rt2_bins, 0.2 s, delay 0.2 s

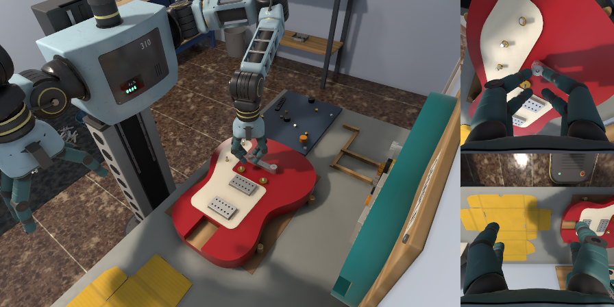R 354 -361 321, 0 0 -100, 0 100 0, 112, tips 19 -66 131, 19 66 131, -19 66 131, -19 -66 131. L 428 65 81, 5 -7 -100, 82 57 0, 14, tips 18 15 131, 19 -15 131, -19 -15 131, -19 15 131. Base. Camera 776 -415 684, -47 53 -71, 80 60 -7

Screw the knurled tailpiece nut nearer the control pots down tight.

0 128 128 128 128 128 128 0 128 128 128 128 128 128 128 128 128 128 128 128 128 128 128 129 127 133 222 128 128 128 128 128 128 128 128 128 128 128 128 128 128 128
